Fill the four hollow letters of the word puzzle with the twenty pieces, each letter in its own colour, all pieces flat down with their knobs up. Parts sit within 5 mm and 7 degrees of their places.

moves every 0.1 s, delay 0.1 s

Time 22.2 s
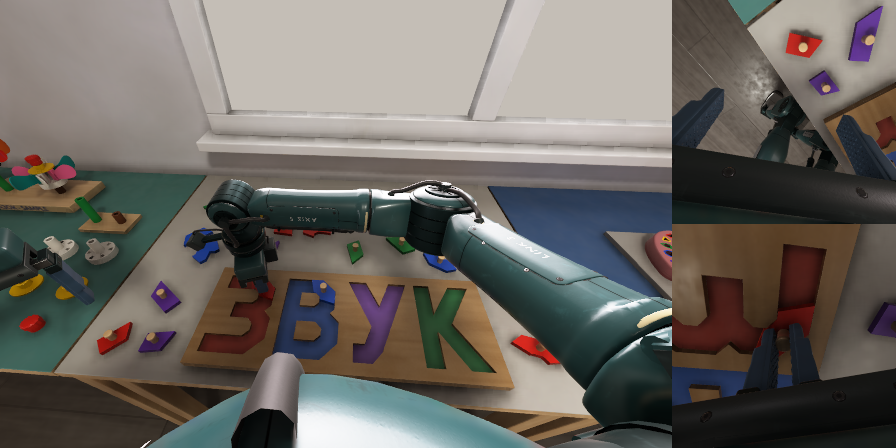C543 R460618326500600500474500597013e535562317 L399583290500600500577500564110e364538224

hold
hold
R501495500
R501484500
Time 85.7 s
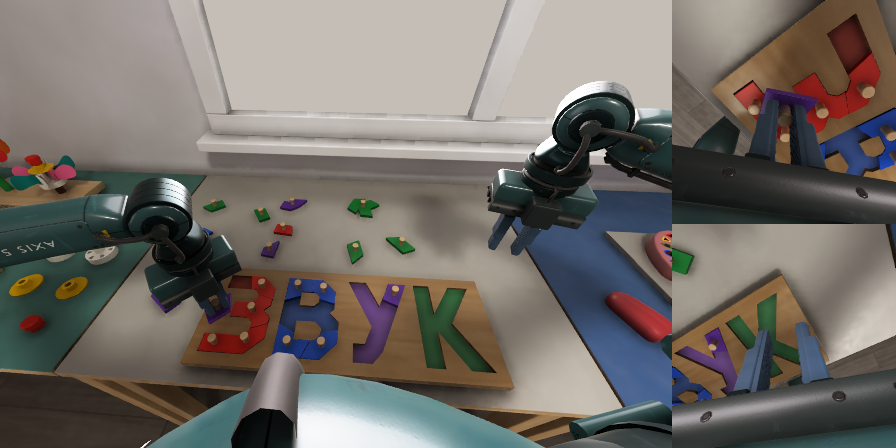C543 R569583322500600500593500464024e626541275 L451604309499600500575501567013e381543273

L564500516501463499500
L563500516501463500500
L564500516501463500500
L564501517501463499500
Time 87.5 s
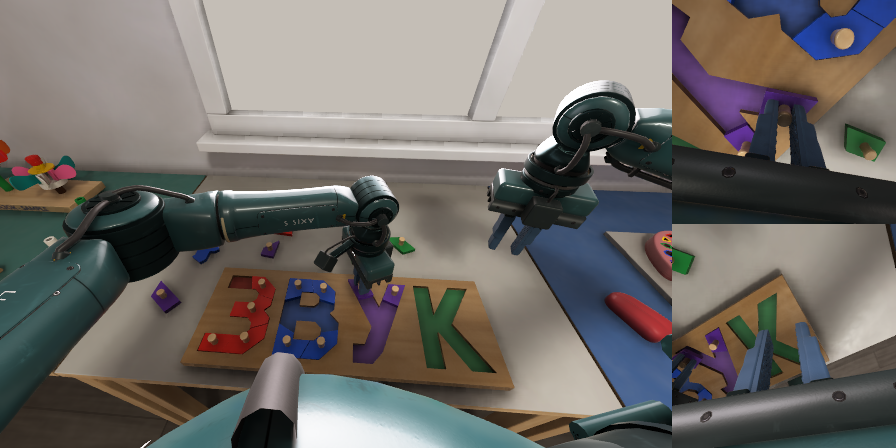C543 R569583322500600500593500464024e626541275 L512614323500600501464500593013e441552301

L502501501500501500500
L502503501
L501505500
L500506500
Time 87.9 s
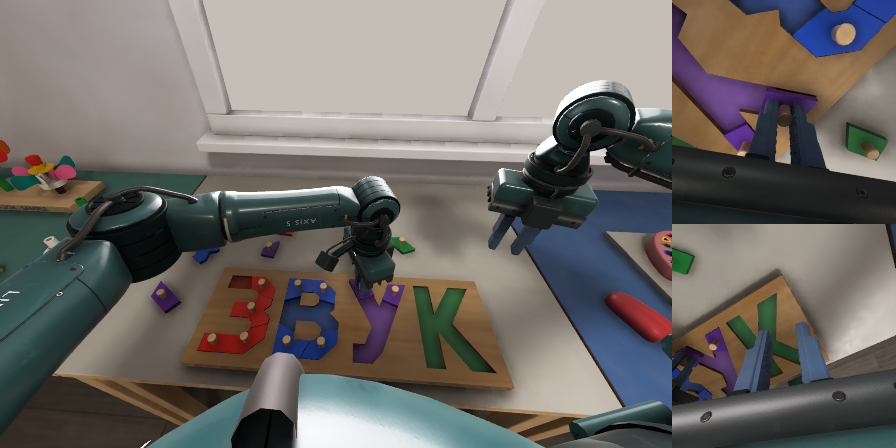C543 R569583322500600500593500464024e626541275 L513615324500600500465500594013e441553301

L500507500
L500505500
hold
hold
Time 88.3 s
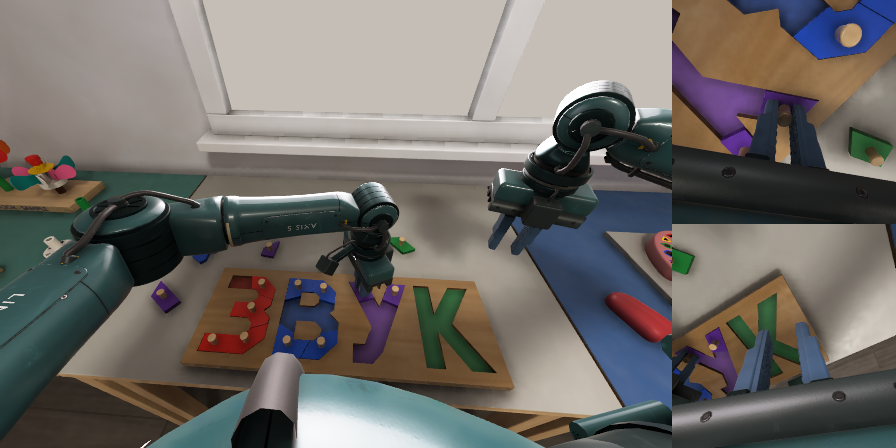C543 R569583322500600500593500464024e626541275 L513617324500600501465500594013e441554301

L500501500
L500502500
hold
hold
L500500500
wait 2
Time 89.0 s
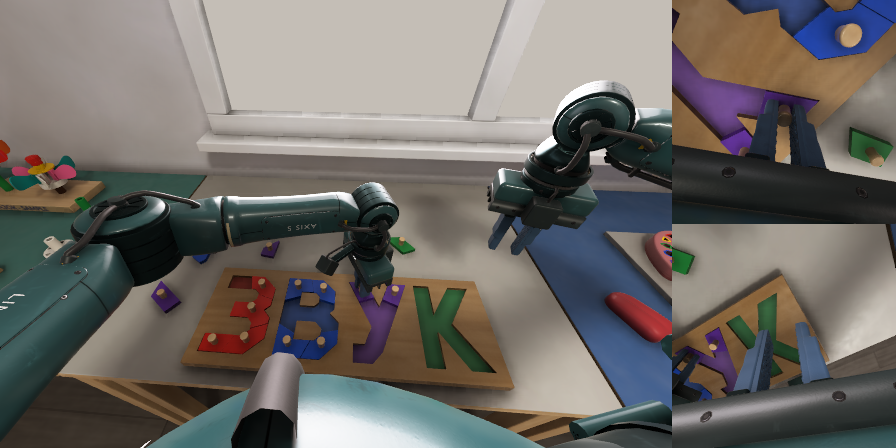C543 R569583322500600500593500464024e626541275 L513617324500600501465500594013e441554300

hold
L500500500500500500511
hold
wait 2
L500496500
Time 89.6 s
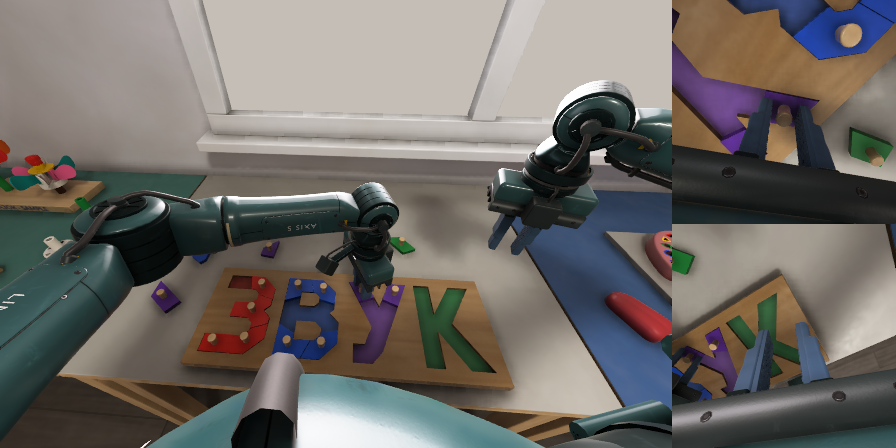C543 R569583322500600500593500464024e626541275 L513617324500600501465500594024e441554300

L499485501
L495477502500501500500
L485478506500503500500
L471484510500506500500
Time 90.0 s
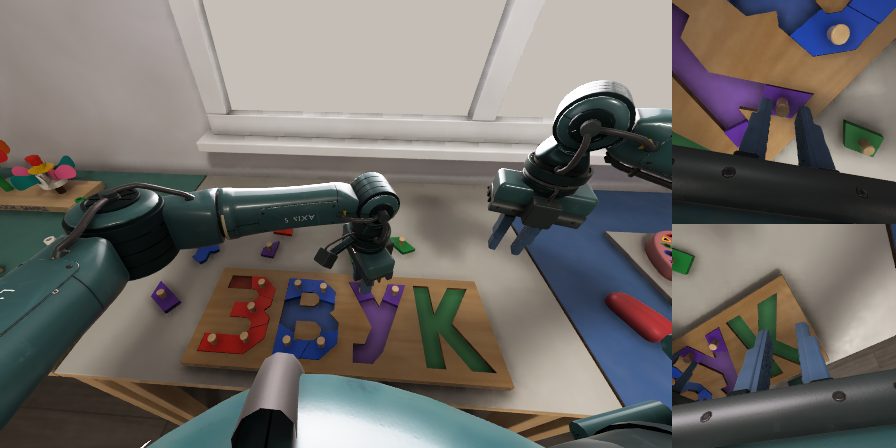C543 R569583322500600500593500464024e626541275 L512611324500600501465499594024e440551301

L457489516500509500500
L448496519499511500500
L444499521499511500500
L442500521500511500500
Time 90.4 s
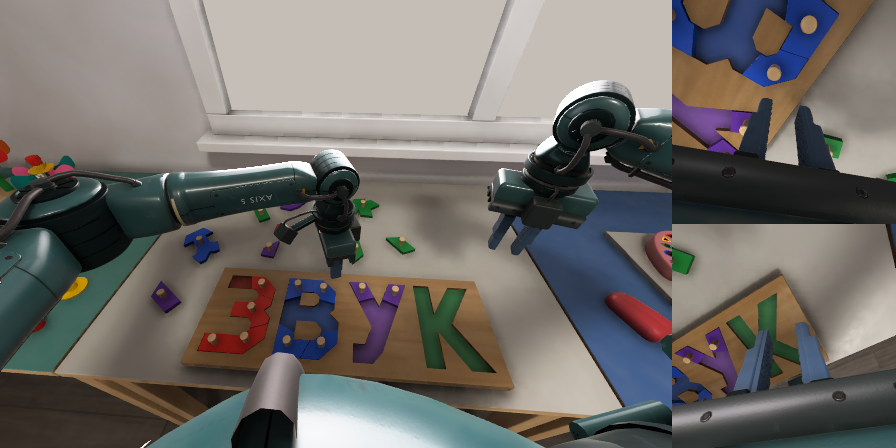C543 R569583322500600500593500464024e626541275 L495606330500600501477500597024e426548300

L442500521500512500500
L443500521500512500500
L443500521500512500500
L443500521500512500500
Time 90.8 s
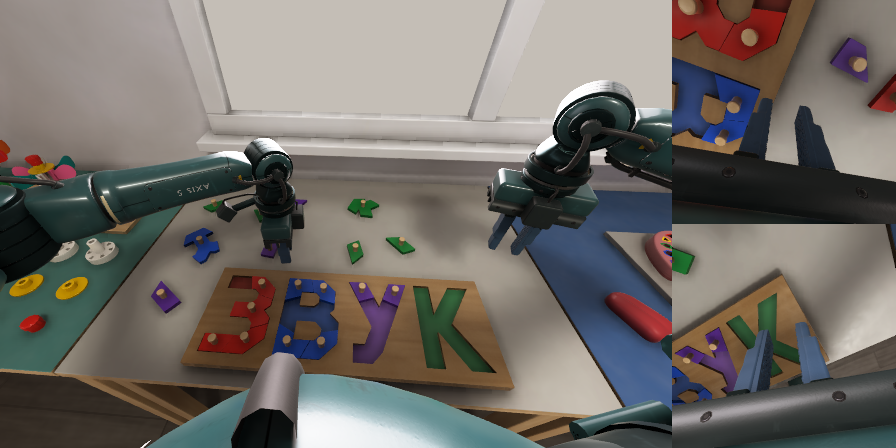C543 R569583322500600500593500464024e626541275 L470606340501600501494499600024e409547295

L443500521500512501500
L442500521500512501500
L443500521499512500500
L442501521500512500500
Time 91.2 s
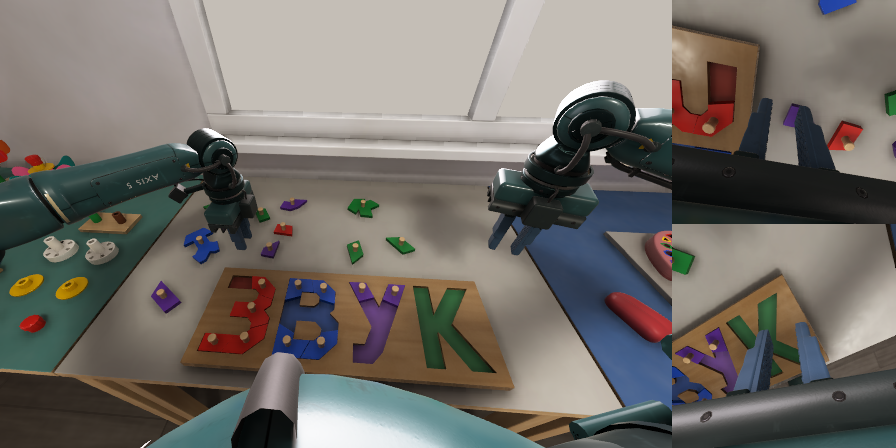C543 R569583322500600500593500464024e626541275 L446606349500600501512499599024e399546289

L443504521500512500500
L450508519500510500500
L461512515500508501500
L474514510500506501500
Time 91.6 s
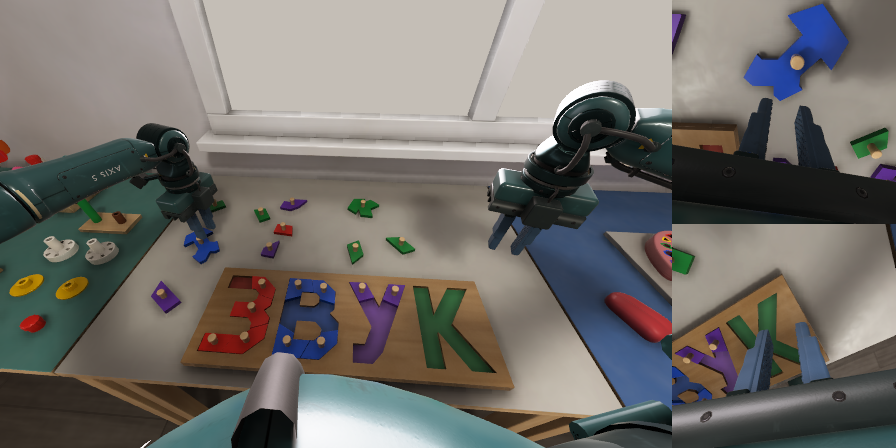C543 R569583322500600500593500464024e626541275 L422608358501600500528500596024e396547287

L488512505
L497508501
hold
hold
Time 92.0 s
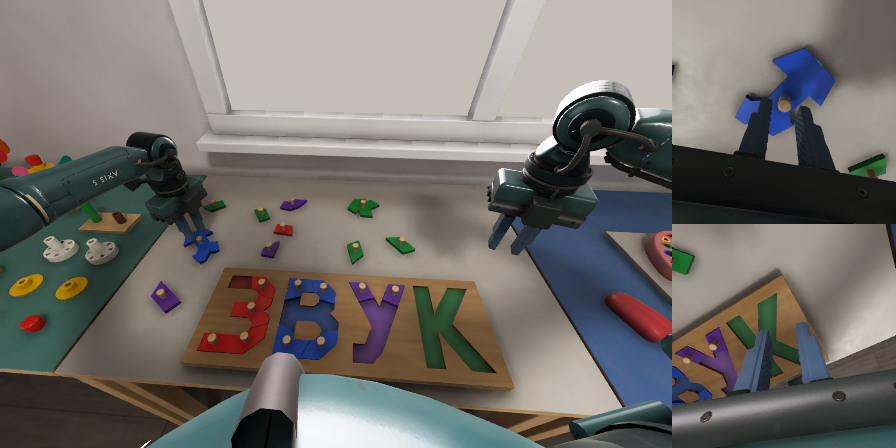C543 R569583322500600500593500464024e626541275 L414613361500600500533500594024e398549288

hold
L500504501
L501509501
L501515500
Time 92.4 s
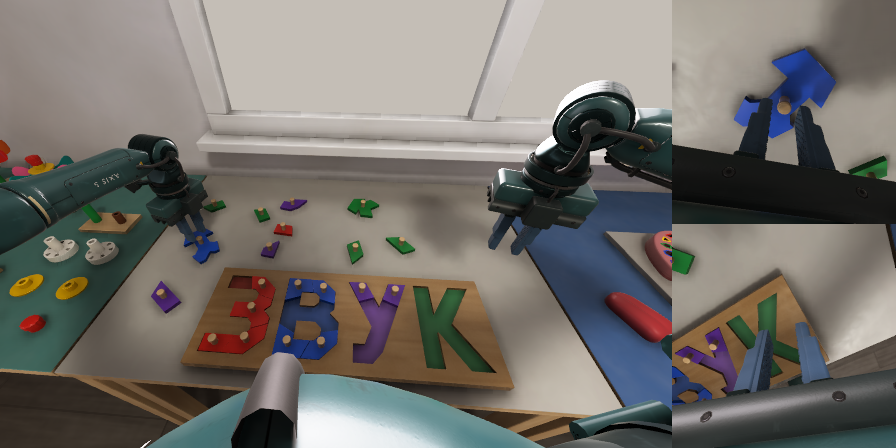C543 R569583322500600500593500464024e626541275 L414614361500600500533500594024e398549288

L501517500
L500513500
L500508500
hold
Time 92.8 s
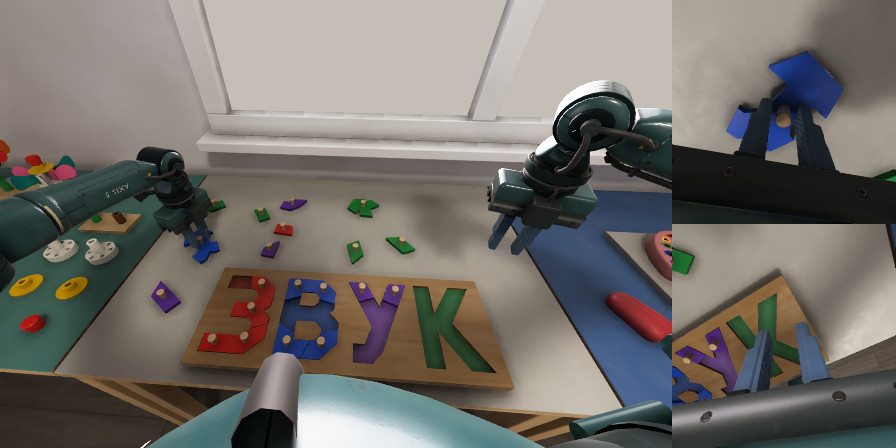C543 R569583322500600500593500464024e626541275 L415620361500600500533500594024e399552288

hold
hold
L500502500500501500476
hold
L500502499
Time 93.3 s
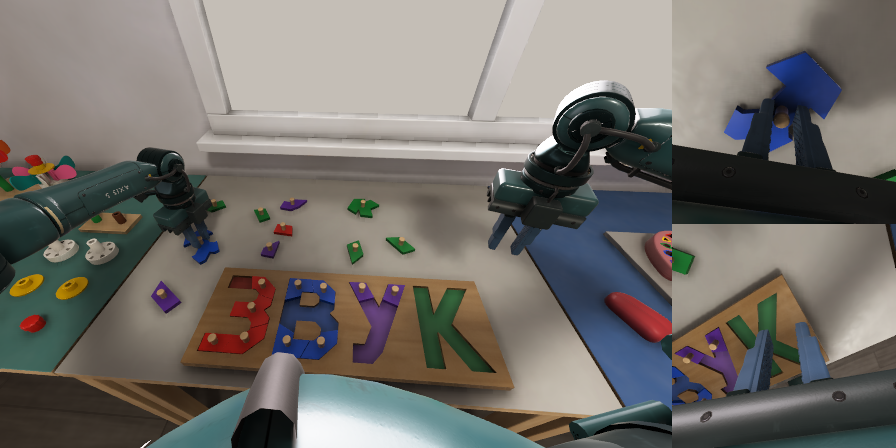C543 R569583322500600500593500464024e626541275 L415620361500600501534500594018e399552288

hold
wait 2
L500493499
L501478498500499500500
L507467495500497500500
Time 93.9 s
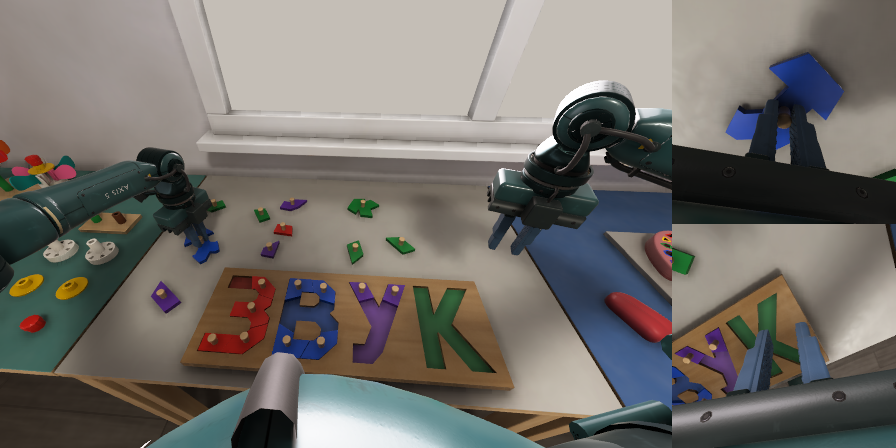C543 R569583322500600500593500464024e626541274 L415619361500600500534500594013e399552288

L517469489500495500500
L530476480500491500500
L543483470499486500500
L552489463499483500500
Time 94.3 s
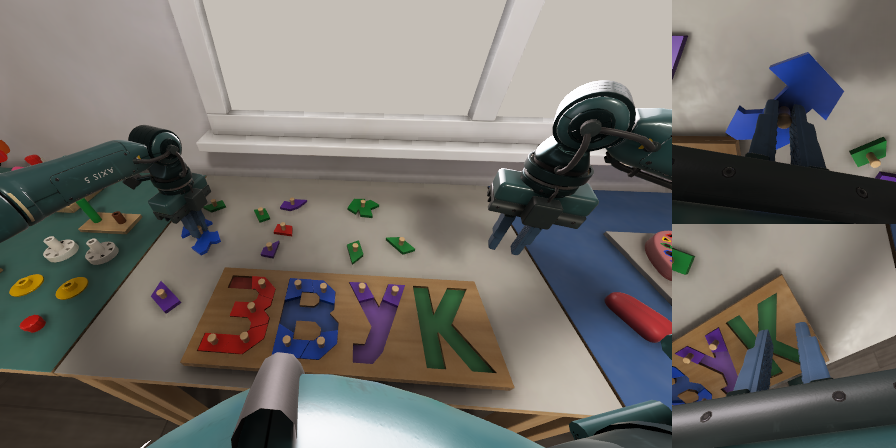C543 R569583322500600500593500464024e626541275 L422607356500600501526499597013e394546286

L555496461500482500500
L556500461500482499500
L555501462499482499500
L557501461499482500500
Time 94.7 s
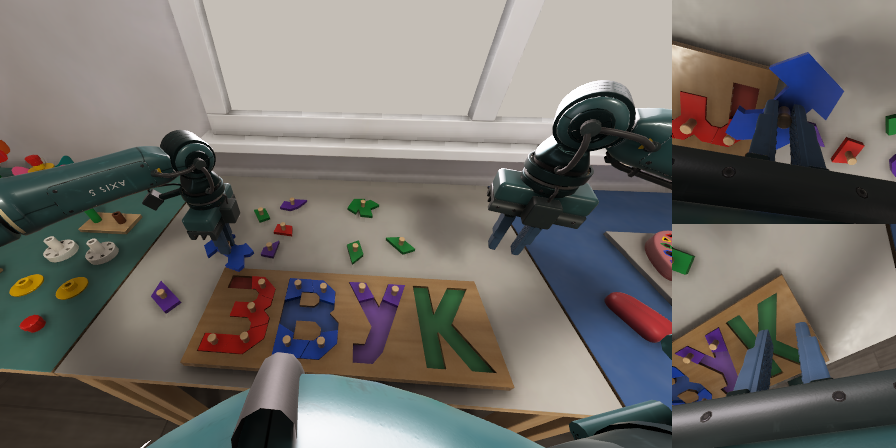C543 R569583322500600500593500464024e626541275 L445604340500600501501499600013e393546285

L557500461500482500500e520501514
L555502462500482500500e523502515
L555504462500482500500e529504517
L548508467500484500500
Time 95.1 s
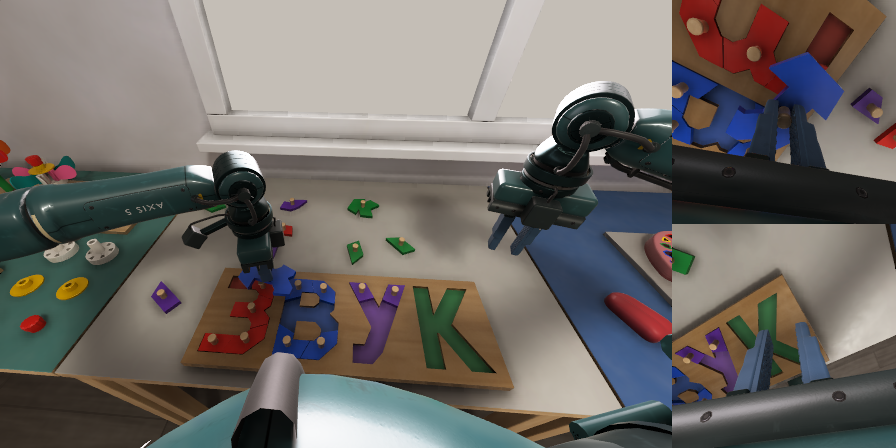C543 R569583322500600500593500464024e626541275 L469605323500600501474499597013e401547290

L535511476500488500500
L522513484500493499500
L511515492500497499500
L503513499
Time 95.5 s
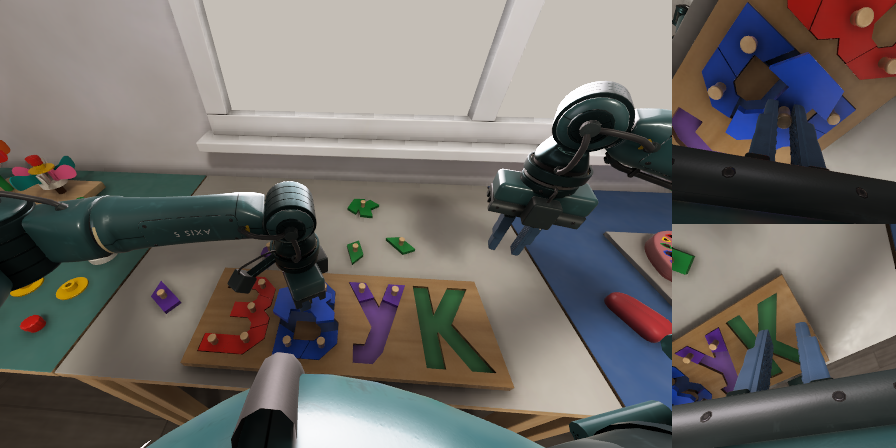C543 R569583322500600500593500464024e626541275 L485609311500600500457499590013e412550295

L500510501
L500506500
hold
hold
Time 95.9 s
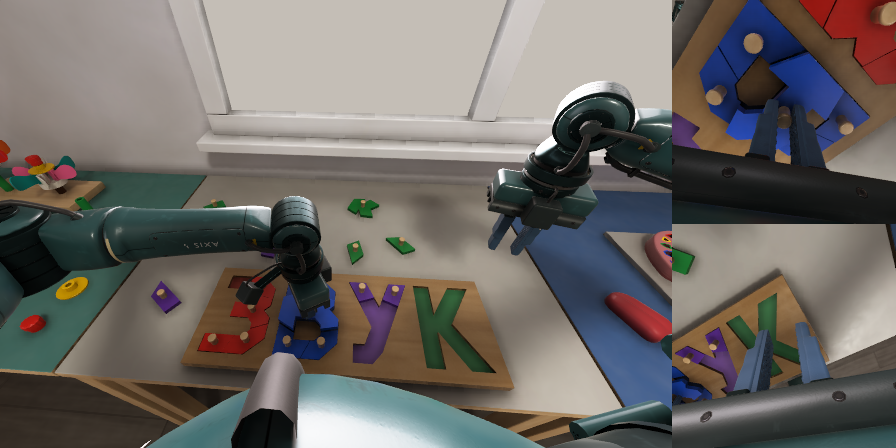C543 R569583322500600500593500464024e626541275 L486613311500600500457500590013e412553295

hold
L500501501500499500500
L500503501500498500500
L500505500
L500506500
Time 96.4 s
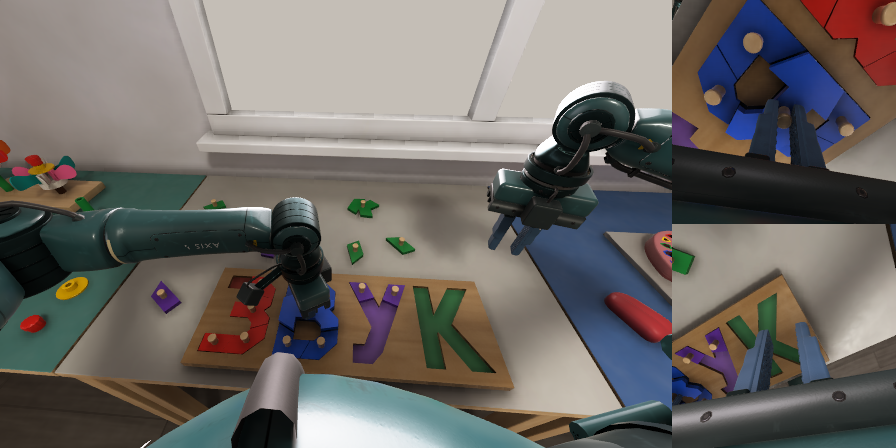C543 R569583322500600500593500464024e626541275 L486614311500600500456500590013e412553295

L500507500
L500508500
L500505500
hold
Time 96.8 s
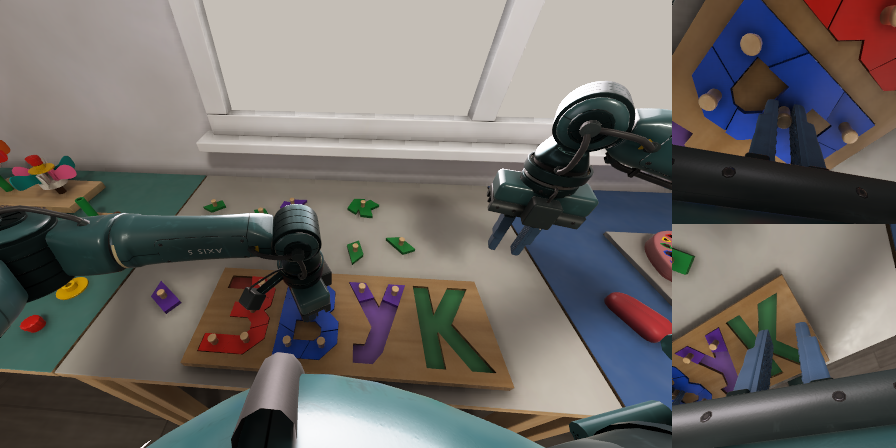C543 R569583322500600500593500464024e626541275 L486617311500600500455500589013e412555295

hold
L500501500500500500511
hold
hold
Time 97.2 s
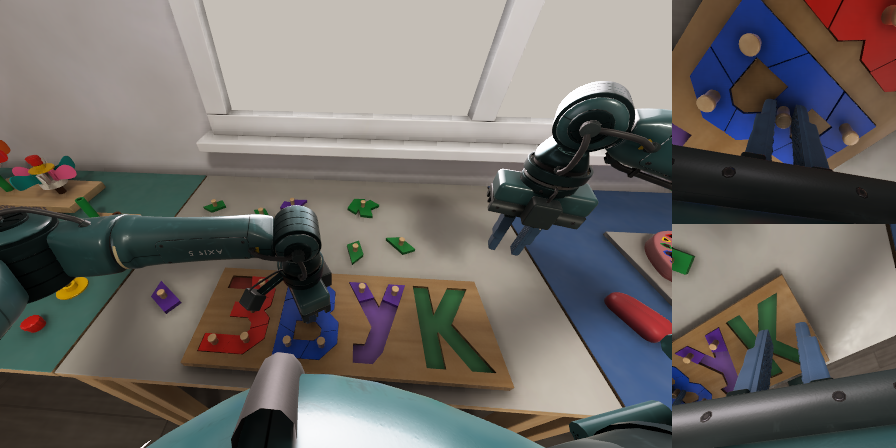C543 R569583322500600500593500464024e626541275 L486617311500600501455500589021e413555295

hold
L500495499
L499483499500501500500
L493476501500505500500
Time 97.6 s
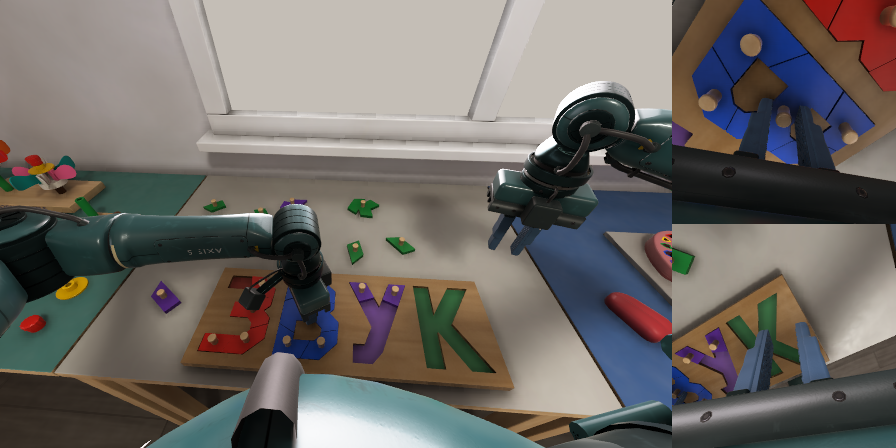C543 R569583322500600500593500464024e626541275 L486616311500600500455500589024e412554295

L482478503500512500500
L467485505500521500500
L453492507500530500500
L445497508499536500500
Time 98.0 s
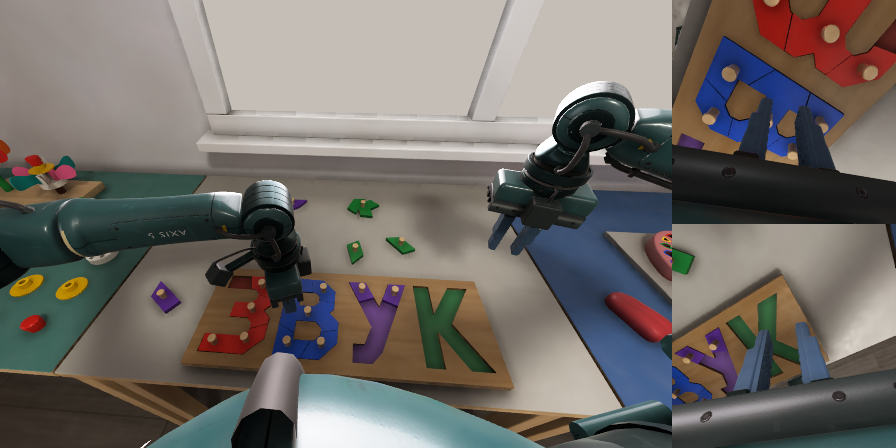C543 R569583322500600500593500464024e626541275 L475607312500600501477499597024e405549292

L441499509499539500500
L441500509499540500500
L440500509500540500500
L440500509500540500500
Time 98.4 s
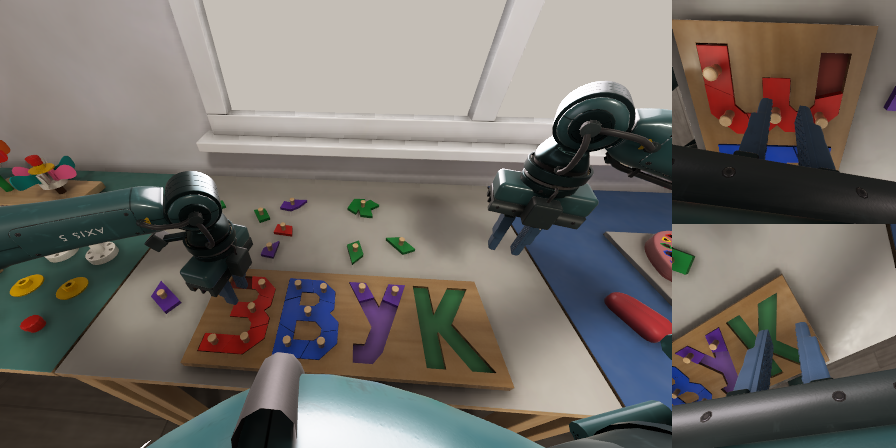C543 R569583322500600500593500464024e626541275 L450607317501600500534500594024e387546279

L440500509500541500500
L441502508499540500500
L442504508500539501500
L449508507500534501500
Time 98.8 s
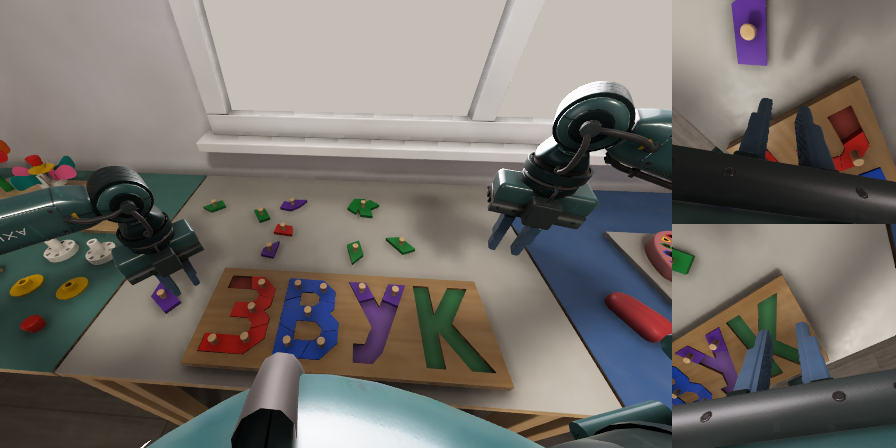C543 R569583322500600500593500464024e626541274 L424607320501600500580499560024e376544265

L461511506500527500500
L475512504500518500500
L489510502
L497506501500502501500e500499500
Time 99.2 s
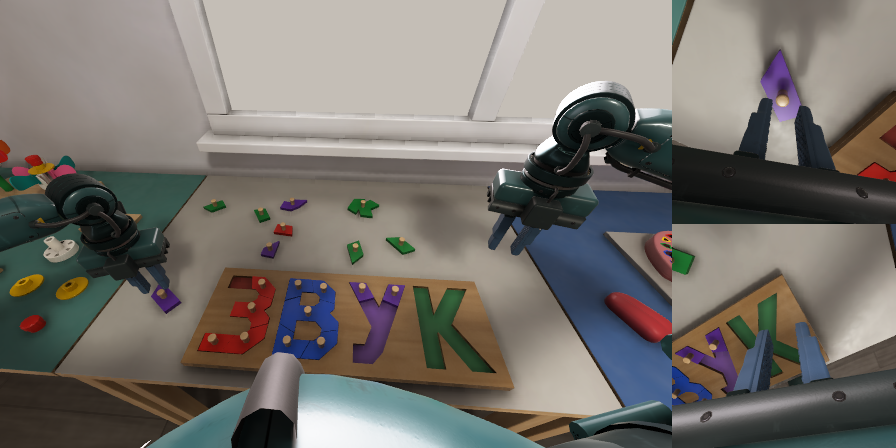C543 R569583322500600500593500464024e626541275 L409612323500600500596500529024e372545258

L500503500e500496501
Le500497501
hold
hold
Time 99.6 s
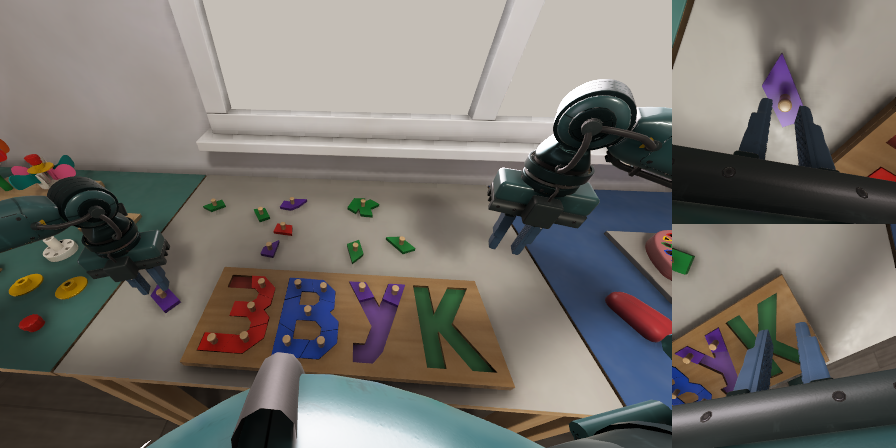C543 R569583322500600500593500464024e626541275 L409612323500600500596500529024e372544259

L501504500
L501509500
L501514500
L500516500
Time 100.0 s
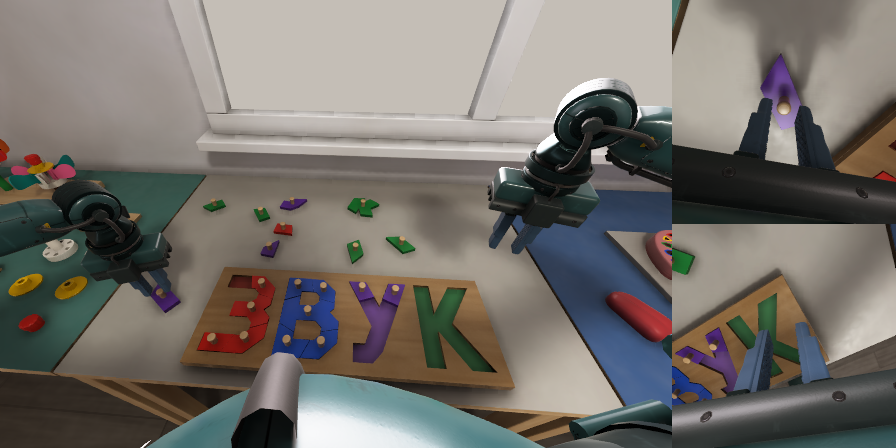C543 R569583322500600500593500464024e626541275 L409615323500600500596500529024e372545259

L500513500
L500507500
L500503500
hold
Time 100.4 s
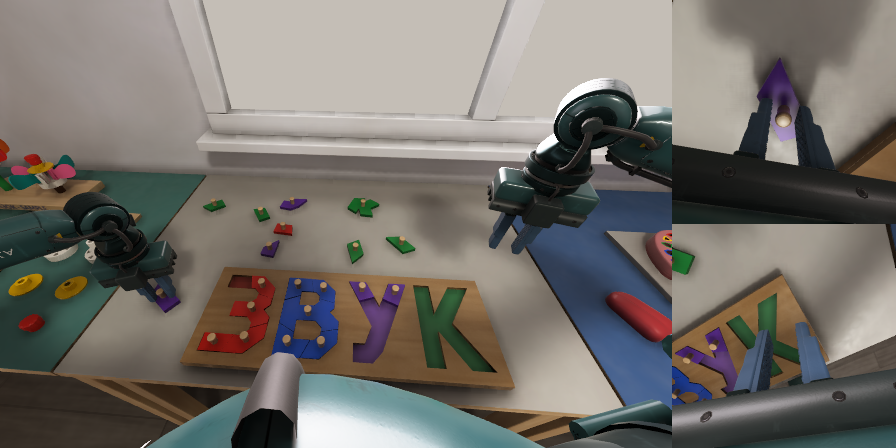C543 R569583322500600500593500464024e626541275 L410620323500600500596500529024e373547260

hold
L500501500
L500501500500500500476
hold
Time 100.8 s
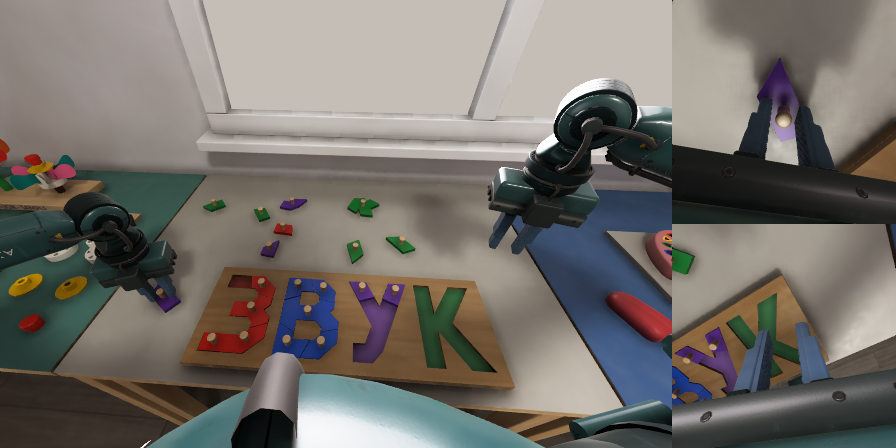C543 R569583322500600500593500464024e626541275 L410620323500600500596500529024e373547260

hold
hold
hold
hold
L500492500
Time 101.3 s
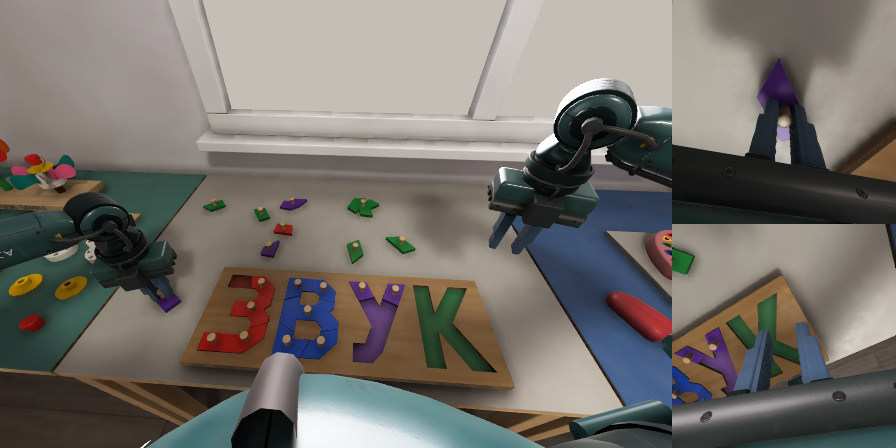C543 R569583322500600500593500464024e626541275 L410620323500600500596500529013e372547260

L501477500
L508467500500497500500
L520469498500491500500
L536477496500484500500
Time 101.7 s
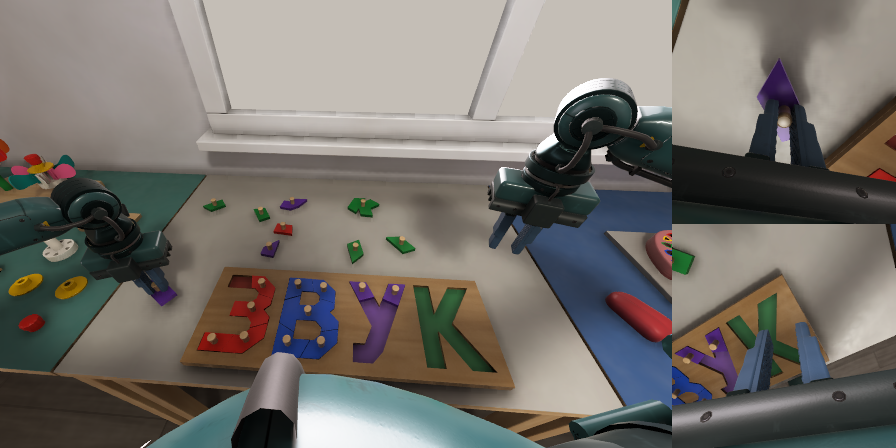C543 R569583322500600500593500464024e626541275 L411611323500600500595500530013e372544259

L551484494500477500500
L562490493500472500500
L566495493500470500500
L567499493500469500500e529500537
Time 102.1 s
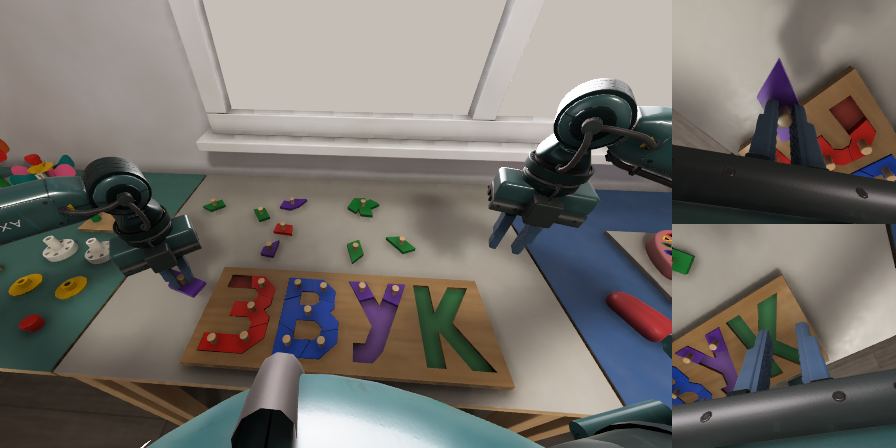C543 R569583322500600500593500464024e626541275 L431604320500600500581500558013e377542268

L566501492500469500500e535500538
L565500493500470500500
L565500493501470500500
L565500493501469500500
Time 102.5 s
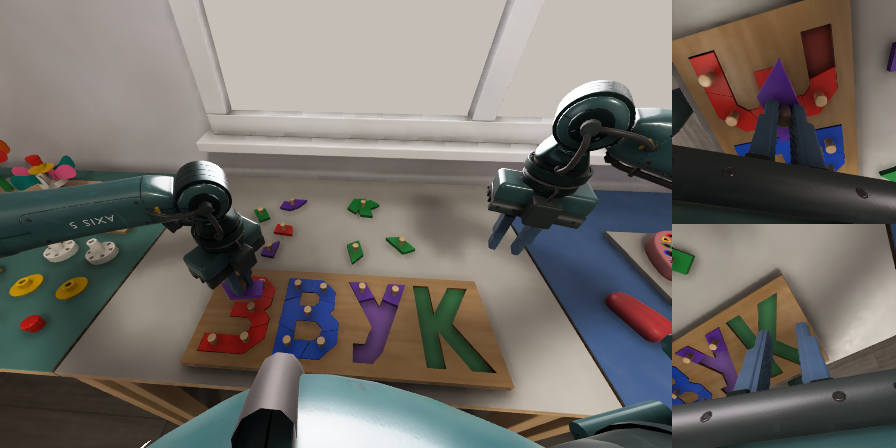C543 R569583322500600500593500464024e626541275 L460604317499600500548501588013e393544284

L566500492501469499500
L566500493500469499500
L566500493500470500500
L565501493501470500500
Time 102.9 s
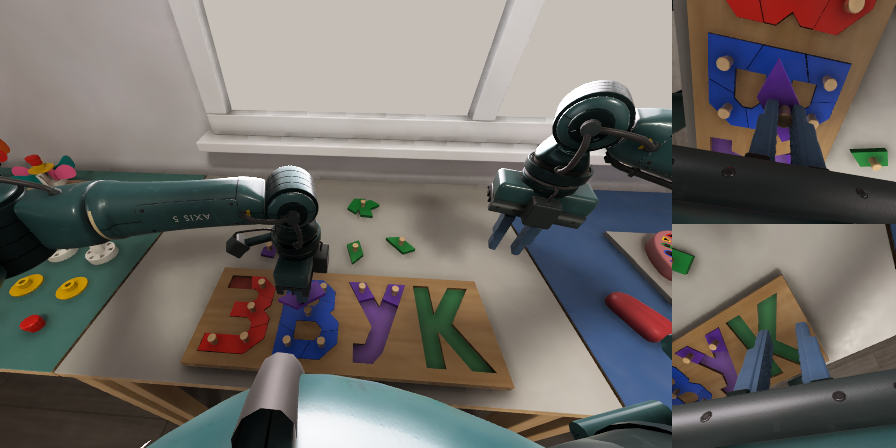C543 R569583322500600500593500464024e626541275 L489604313500600500504500600013e415546297

L564503493501470499500
L557507493501474499500
L542511495501481500500
L526514497501487500500
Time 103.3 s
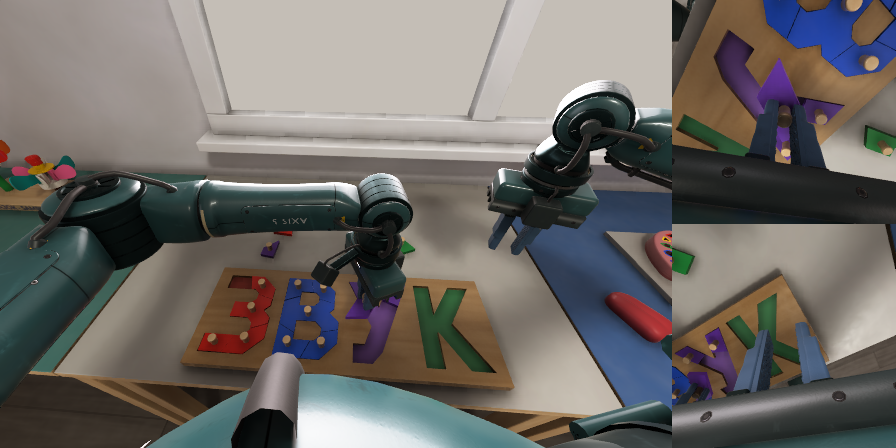C543 R569583322500600500593500464024e626541275 L515605310499600500463500593013e441548301

L512515499500494499500
L503514500
L500510501
L500506500
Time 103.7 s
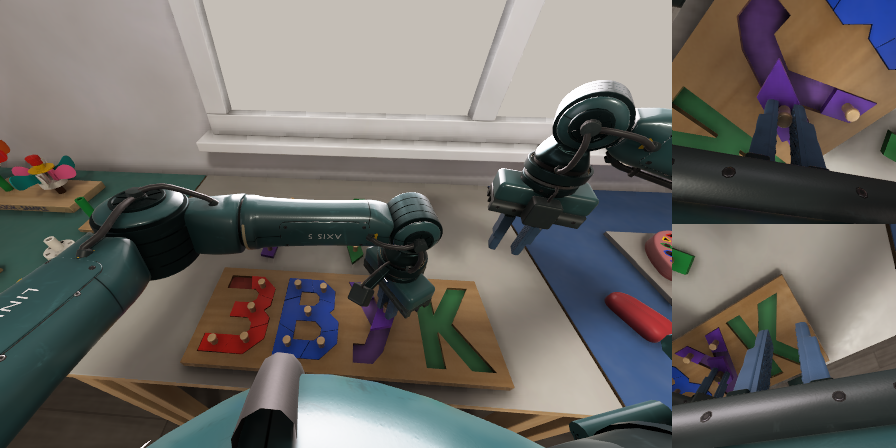C543 R569583322500600500593500464024e626541275 L523611309500600500452500588013e448552301

hold
hold
hold
L500502500500501500500
L500504499500502500500
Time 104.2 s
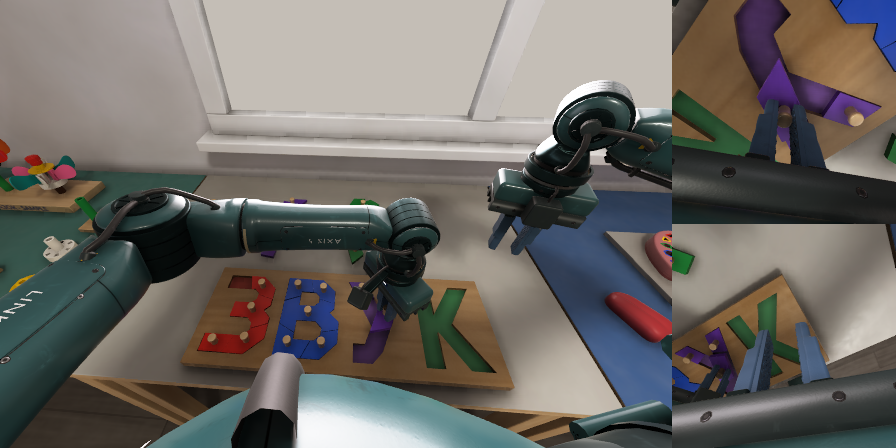C543 R569583322500600500593500464024e626541275 L523613309500600500452500588013e448552300

L500505499
L500506500
L500507500
L500507500
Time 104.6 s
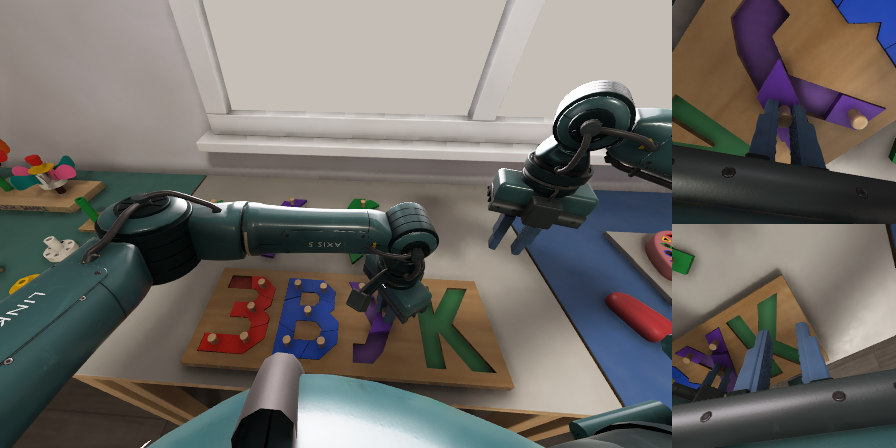C543 R569583322500600500593500464024e626541275 L523615309500600500454500589013e448553300

L500505500
hold
hold
L500500500500500500511
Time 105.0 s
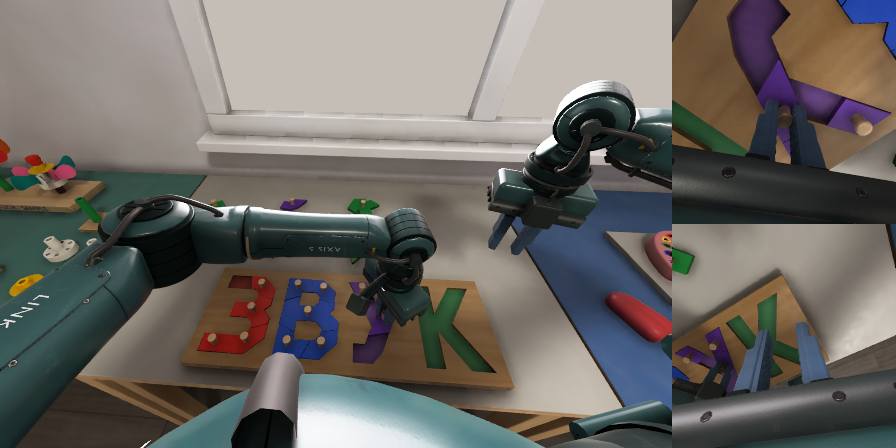C543 R569583322500600500593500464024e626541275 L523617309500600500454500589013e448554300

hold
hold
hold
R500499500 L500498500
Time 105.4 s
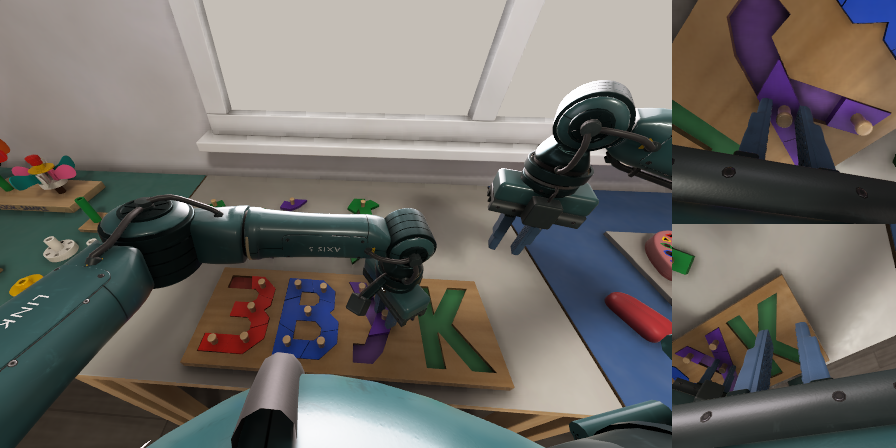C543 R569583322500600500593500464024e626541275 L523617309500600500454500589024e448554300

R500492500 L500488500
R500483500 L497478501500501500500
R500473500 L487476505500504500500
R500468500 L475480509500507500500
